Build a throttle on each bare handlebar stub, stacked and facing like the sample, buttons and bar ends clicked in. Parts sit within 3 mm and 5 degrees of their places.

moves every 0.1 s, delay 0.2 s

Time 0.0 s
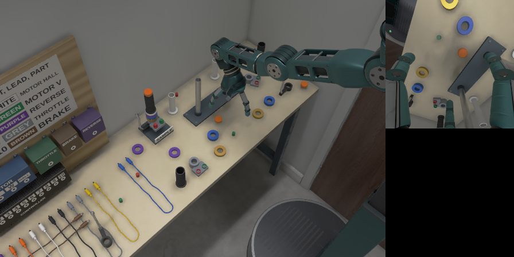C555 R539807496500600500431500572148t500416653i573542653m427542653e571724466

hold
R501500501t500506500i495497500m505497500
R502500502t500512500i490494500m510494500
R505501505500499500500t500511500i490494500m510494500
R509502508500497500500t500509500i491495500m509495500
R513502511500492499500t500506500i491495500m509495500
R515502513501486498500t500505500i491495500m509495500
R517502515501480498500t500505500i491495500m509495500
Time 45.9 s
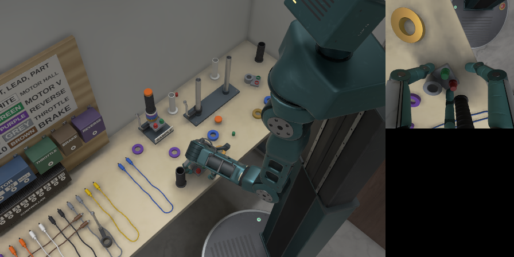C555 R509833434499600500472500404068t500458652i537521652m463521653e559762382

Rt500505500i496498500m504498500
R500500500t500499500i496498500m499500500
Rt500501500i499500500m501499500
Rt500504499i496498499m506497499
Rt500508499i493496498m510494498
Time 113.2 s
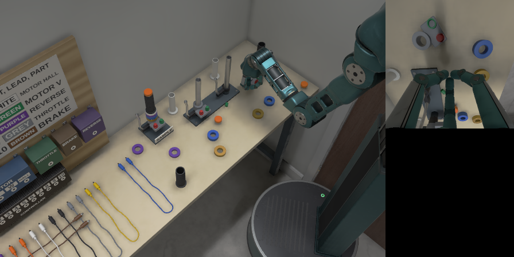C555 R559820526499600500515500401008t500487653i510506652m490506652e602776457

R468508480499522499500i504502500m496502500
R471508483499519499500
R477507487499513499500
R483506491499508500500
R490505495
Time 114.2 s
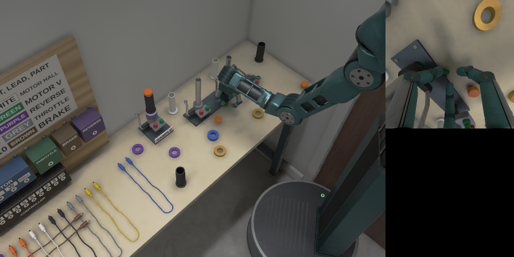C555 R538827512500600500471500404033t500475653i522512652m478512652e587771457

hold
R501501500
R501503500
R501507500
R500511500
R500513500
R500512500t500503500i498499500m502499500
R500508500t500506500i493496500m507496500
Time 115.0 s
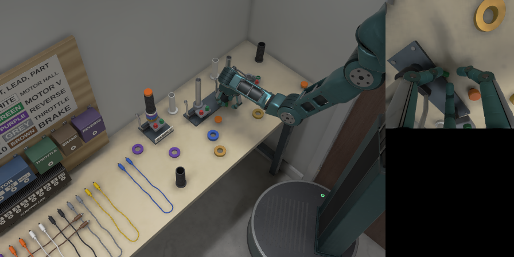C555 R539830512500600500471500404033t500475653i522513652m478512652e588771457

R500504500i491495500m509495500
Rt500506500i496498500m504497500
R500501500499500500500t500501500i496498500m500500499
Rt500504498i497498498m504497497
Rt500506497i494497497m508495496
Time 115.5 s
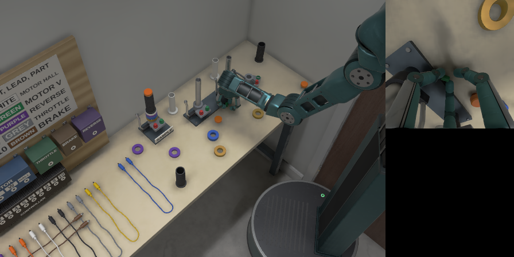C555 R539834512500600500471500404021t500480653i515509652m483510653e587771457

hold
hold
hold
hold
hold
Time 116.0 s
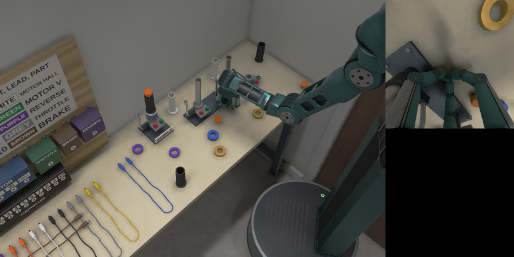C555 R539834512500600499471499404016t500482652i510506650m484509652e587771458

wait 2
R500499499
R501498498500499500500
R504497497500497500500i501500500m506497498
R508496494500494500500t500504499i502501501m504498499
R513497491500490500500
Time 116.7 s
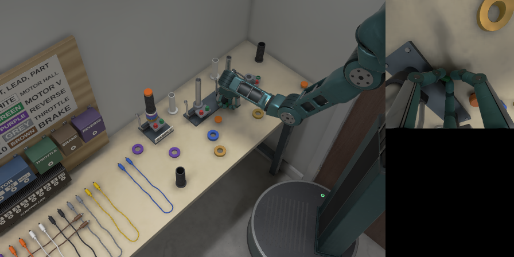C555 R539833511500600499472499404015t500481652i509505650m484509652e588771457

R515498489500487500500m505497498
R516499488500487500500
R515501488500487500500
R512503490500489500500
R510503492500492500500
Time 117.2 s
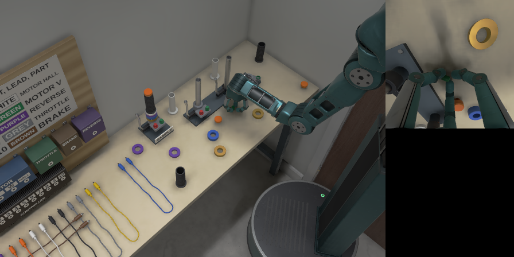C555 R546832506500600500492500400017t500481653i511506650m484509653e597776451

R506503496500495500500
R503504498
hold
Rt500503498m504498498
Rt500501500m501499500
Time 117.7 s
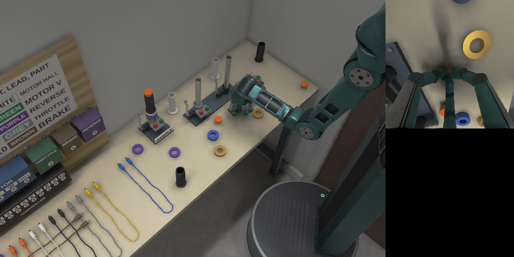C555 R550834503500600500503500400017t500482653i511506650m484509653e603778447

Rt500499500m499500500
Rt500499500i501501500m499501500
Rt500498500i502501500m498501500
Rt500497500i503502500m498501500
Rt500494500i506504501m495503500
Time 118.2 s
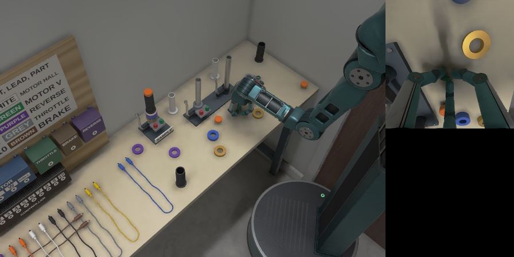C555 R550834503500600500502500400019t500480653i511507650m483510653e603778447

Rt500494500i507504501m495503500
Rt500495500i506504501m495503500
Ri504502501m496502500
hold
Ri502501501m500500501
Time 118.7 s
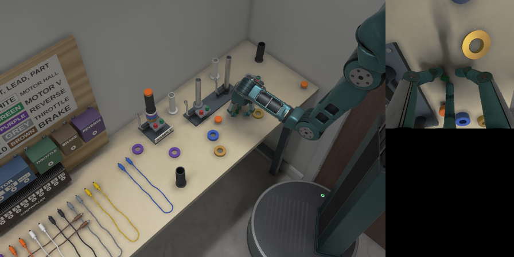C555 R550834503500600500502500400032t500475652i519511651m478513652e603778447

Rt500502499i497499499m503498499
Rt500505498i494496497m507496497
Rm507496497
Ri496498499
R499499501t500497502i504502502m497502502
R498499502500499500500t500499501i502501501m499501501
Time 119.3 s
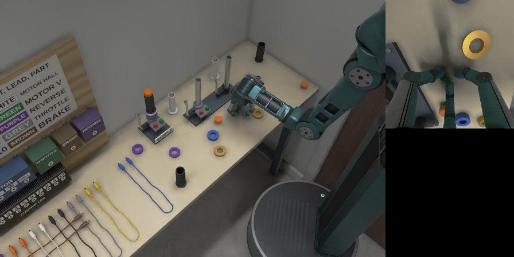C555 R550834503500600500502500400023t500479650i515509650m483510650e603778447

R497498505500497501500
R495497508500496501500t500499501i504502502m498501502
R494499509501495500500
R494502508501495500500t500501500i500500501m500500501
R496503505500496500500t500508500i493496500m506497500
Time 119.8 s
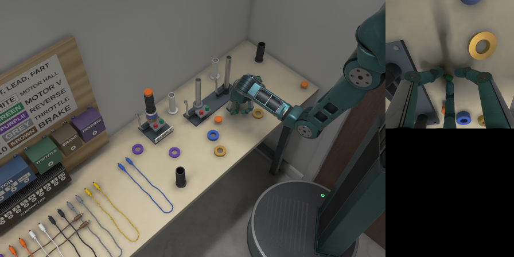C555 R548833506500600500507500400028t500477652i519511652m481511652e602778448

R498501503t500510500m508496500
Rt500503499i496498498m505497498
R500501500t500503499i495497498m506497498
Rt500503499i496497498m505497498
hold
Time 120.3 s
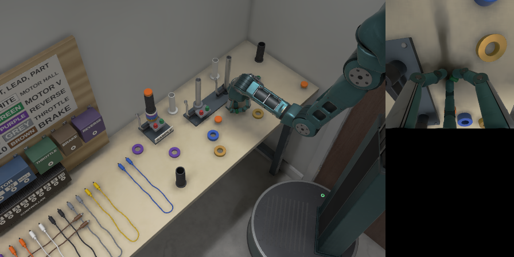C555 R547834508500600500511500401016t500484652i514508652m486508652e601777449

hold
hold
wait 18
R500500500501500500500
R500500500502500500500
R500499499504500501500
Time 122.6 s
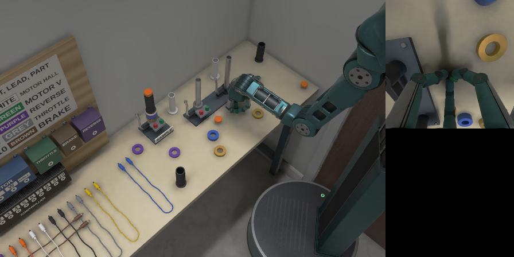C555 R547834508500600500511500401012t500487651i513507652m487507652e601777449

R500498498506500501500
R500498497510500501500
R500498497513500501500
R501499495516500502500
R501498495518500502500
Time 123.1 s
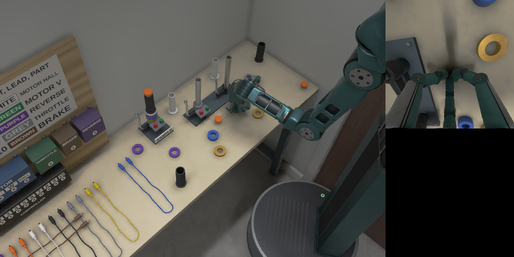C555 R547833507498599513511513401012t500487651i513507652m487507652e604778446

R501498495518500502500
R500499495518500502500
R501500495518500502500
R501500495519500502500
R500500495519500502500
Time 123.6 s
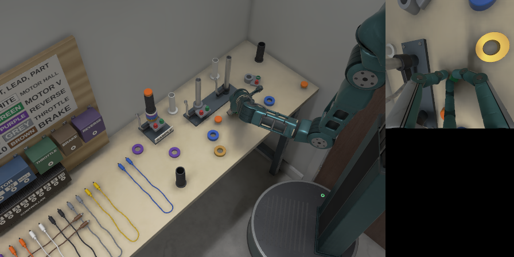C555 R547832505495590544510544411012t500487651i513507652m487507652e611780439

R500500495519500502500
R501501495519500502500
R501501495518500502500
R500501495517500502500
R500502496516500502500
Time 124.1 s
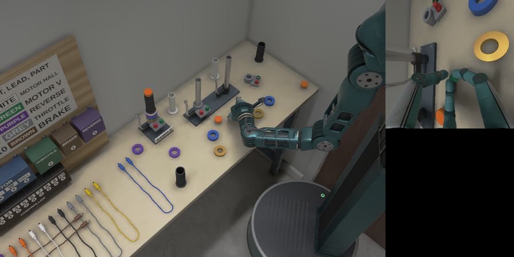C555 R548832503492569572508573432012t500487651i513507652m487507652e614780437

R500502496514500502500
R500502497511500501500
R500502497507500501500
R501502496504500501500
R500502496
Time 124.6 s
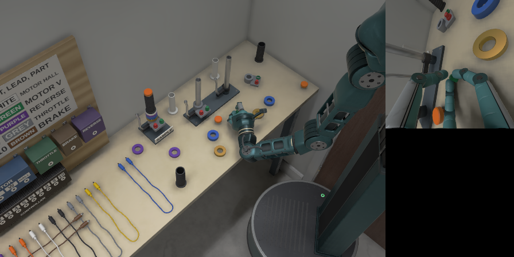C555 R548832502490547588506588453012t500487651i513507652m487507652e607779437

R500503497
hold
Ri497498499
hold
hold
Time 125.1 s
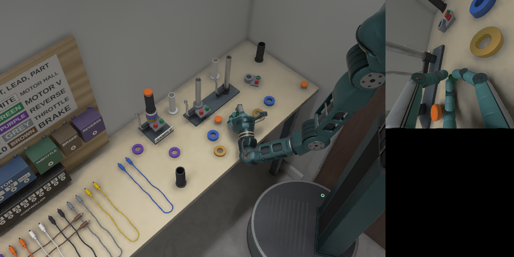C555 R548832500489545589505589455011t500487651i512507651m487507652e604779437

hold
hold
hold
hold
hold
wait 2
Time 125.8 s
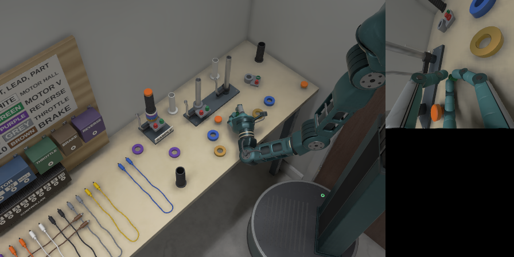C555 R548832500489545589505589455011t500487651i512507652m487507652e604779437

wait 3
Rt500498500i499499499m501499499
Rt500494501i503502500m498501500
Rt500492501i506503501m495503501
Ri506503501m494503501
Ri505503501
Ri505503501m496502500
R501501500
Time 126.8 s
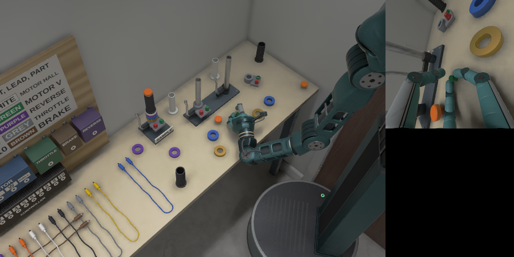C555 R547832500489545589505589455021t500480652i515509652m484509652e604779437

Rm497502500
Ri504502501
hold
Rm497502501
R501500499i504503501
R501499498i504503502m498501502
R501495495
R501490493
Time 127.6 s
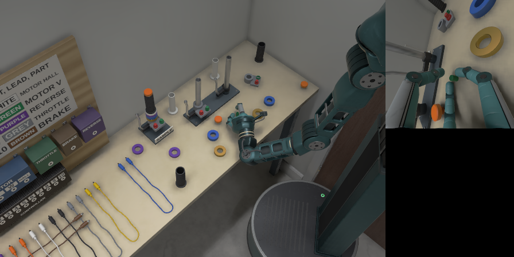C555 R548832500490545588505589455027t500479652i519511652m480511652e605779437

R501490494498500499500i499499499m501499499
R501493496496500499500i497498499m502499499
R500495498491500499500
R500496500486500499500
R500496503480500498500
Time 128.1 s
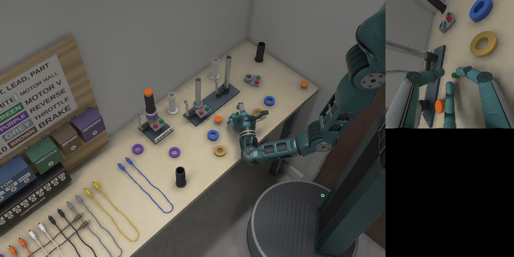C555 R548828497490550586506587451028t500479652i520511653m481511653e610780436

R500497505476500497500
R499497505472500497500
R499498506470500497500
R498498506470500497500
R498498506470500496500
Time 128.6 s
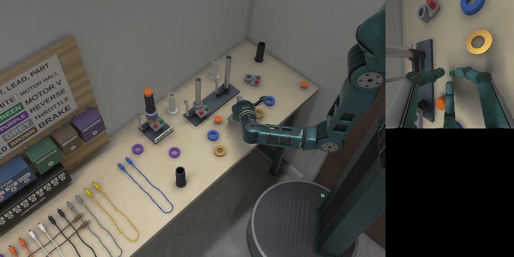C555 R548828498494582557509558419026t500479652i519511653m481511653e617780436

R498499506473499497500
R499499505476499498500
R500499504481500498500
R500499503486500498500
R500500502492500498500
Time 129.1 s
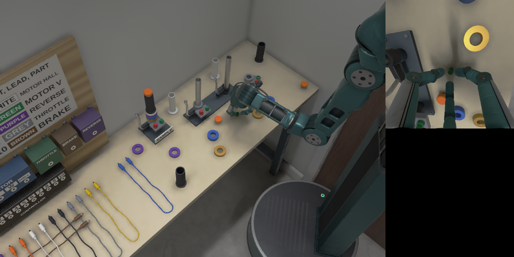C555 R547827500498599511511511401026t500479652i518511653m481511653e608779442

R500500501496500499500
hold
hold
hold
hold
hold
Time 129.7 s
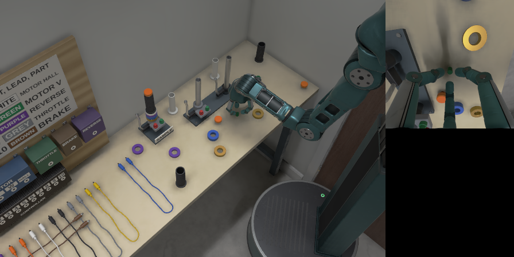C555 R547827501500600500511500401026t500479652i518511653m481511653e603778446

R500502500
R500504500
R501509500
R501512500t500502500i497498500m503498500
R500510500t500505500i495497500m505497500
R499505500
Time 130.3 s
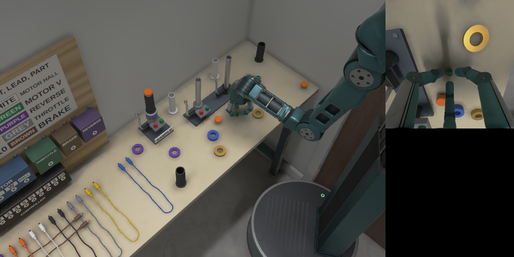C555 R548830501500600500511500401026t500479652i518511653m481511653e604778446

R500502500t500505500i495497500m505497500
Rt500505500i495497500m505497500
Ri495497500m505497500
Rt500505500
Rt500508496i488493493m511493493
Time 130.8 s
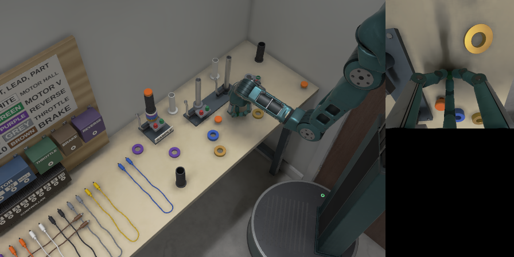C555 R548832501500600500511500401011t500486652i512507653m488507653e604778446

Rt500516491i479488485m521488485
Rt500516490i478487484m522487484
Rt500514492i481489487m519489487
hold
Rt500514491i480489486m520489486
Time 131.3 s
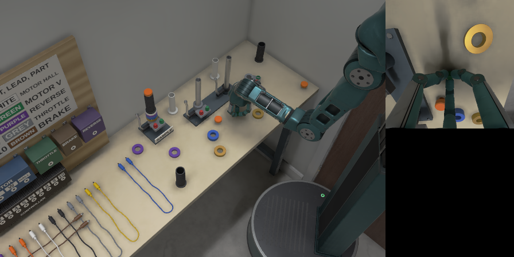C555 R548832501500600500511500401007t500488652i510506652m490506652e604778446

Rt500515491
R499498500
R500496501t500517490i477487483m523487483
R501491502t500518489i476486481m524486481
R503487505t500519489
R507485514m525485481
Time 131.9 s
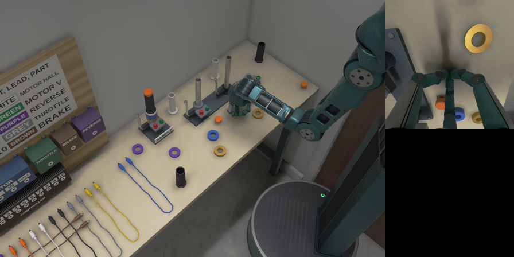C555 R547831501500600500512500401007t500488651i510506652m490506652e604778446

R512486523t500520488i475485480m526485480
R517489533499499500500i474485480
R522490541499498500500
R524491547500498500500
R525493548
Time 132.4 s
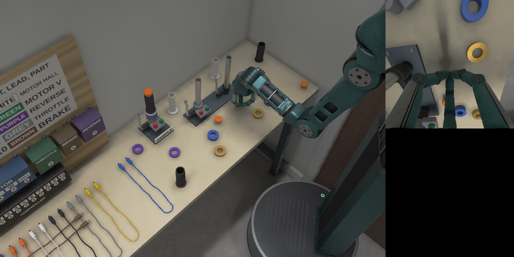C555 R552825510500600500512500401007t500488651i510505652m490506652e603778449

R525494548501498500500
R525495547
R523498543501498500500
R520501537
R516501529
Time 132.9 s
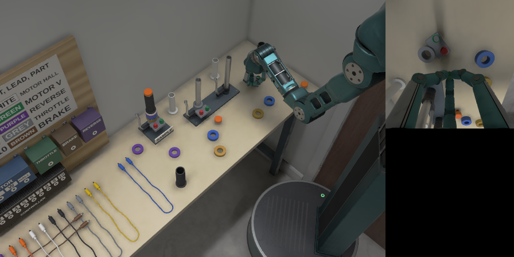C555 R566821536499600499515499401007t500488651i509505652m490506652e602774463

R512501521
R507501512
R503501506
hold
hold
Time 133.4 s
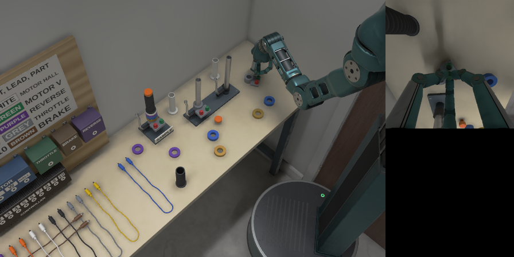C555 R574822550499600500517500401007t500488651i509505652m490506652e603770473

hold
R500500500
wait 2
R500501500
R500503499500499500500
R501507499
R501511499500499499500
R500511500
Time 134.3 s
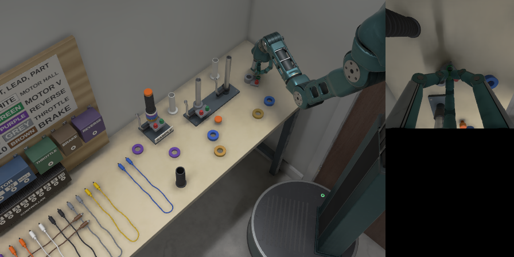C555 R574822551500600500517500401007t500488651i509505652m490506652e603770473

R499510500
R500508500
R500507500t500516491i480488486m520487486
R500505500t500505497i493496496m507495496
R500503500t500499500i501500500m499500500
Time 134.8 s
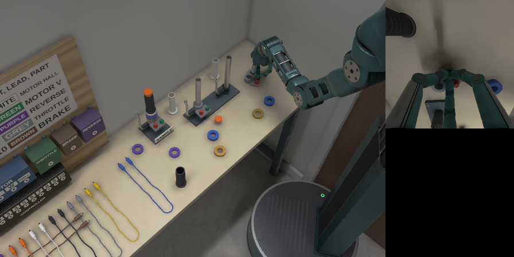C555 R574828551500600500518500402007t500488651i509505652m490506652e603770473

Rt500499500
Rt500498500i501501500m499501500
Rt500498500i501501500m498501500
Rt500497500i503502500m497502500
hold
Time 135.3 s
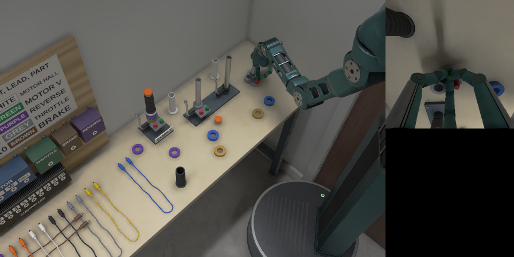C555 R574829551500600500518500402011t500486652i511507652m488507652e603770473

Ri503502500
R500498500t500499500m498501500
R500497500i502501500
R500494500t500499501
R500491500t500501501i498499500m502499500
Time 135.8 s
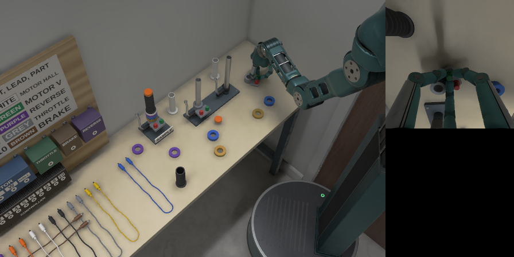C555 R574829551500600500518500402018t500483652i515509652m485509652e603770473

R500492500t500504500i496498500m504498500
Rt500505500
R500498500t500505500i496498500m504498500
Rt500504500i496498500m504498500
Rt500505500i496498500m504498500
